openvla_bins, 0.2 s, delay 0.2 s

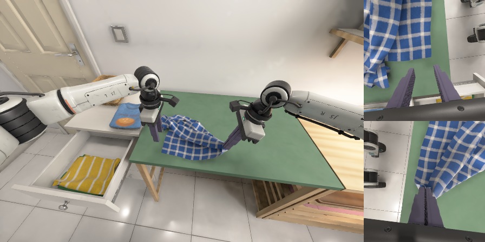R 184 99 536, -25 66 71, 14 -70 70, 2. L -104 58 578, 0 71 71, -14 70 -70, 43. Base. Head 0 45. Camera 1341, 0 -71 -71

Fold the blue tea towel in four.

128 128 128 128 128 128 1 134 142 142 128 128 128 79 128 128 128 128 128
